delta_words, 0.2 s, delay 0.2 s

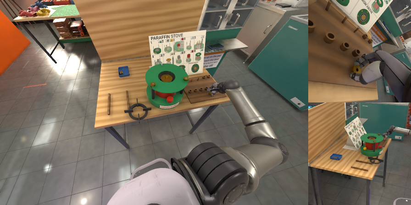R 393 550 458, 0 100 0, 24 0 97, 18, tips 13 22 104, 20 52 105, 5 54 105, -9 34 51. Base. Head -22 55. Camera 563, 0 82 57, 100 0 0

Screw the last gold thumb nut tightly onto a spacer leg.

R left 28 up 73 away 10 tipaway 0 close 15t502520494i498490497m500491497r500501497 B500500500 E500500
